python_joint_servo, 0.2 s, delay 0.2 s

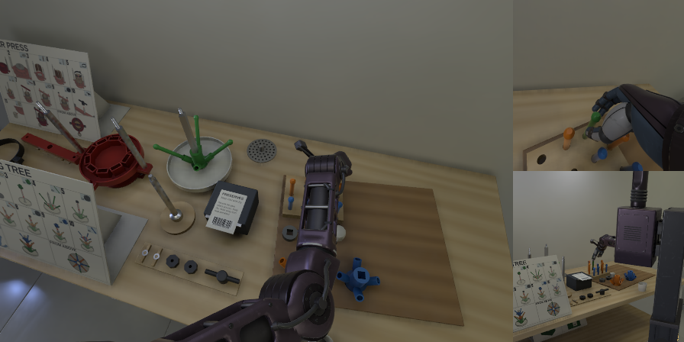R joints 13 56 2 60 34 -49 62, 466 -624 114, 35 11 -93, 30 -95 0, 26, tips 12 20 105, 20 59 105, 5 59 105, -8 34 55, -18 33 50. Torso joints 750. Base. Camera 78 -372 747, 56 -9 -83, -23 -97 -5
arm.servo_j([0.236, 0.981, 0.043, 1.056, 0.599, -0.860, 1.075])
arm.gripper.move(0.026)
arm.move_thumb(0.012, 0.020, 0.105)
arm.move_index(0.020, 0.059, 0.105)
arm.move_middle(0.005, 0.059, 0.105)
arm.move_ring(-0.008, 0.034, 0.055)
arm.move_little(-0.018, 0.033, 0.050)
torso.move(0.750)
base.move(0.000, 0.000, 0.000)

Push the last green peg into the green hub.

arm.servo_j([0.239, 0.971, 0.039, 1.042, 0.591, -0.845, 1.074])
arm.gripper.move(0.020)
arm.move_thumb(0.013, 0.026, 0.105)
arm.move_index(0.020, 0.055, 0.105)
arm.move_middle(0.005, 0.054, 0.105)
arm.move_little(-0.017, 0.033, 0.050)
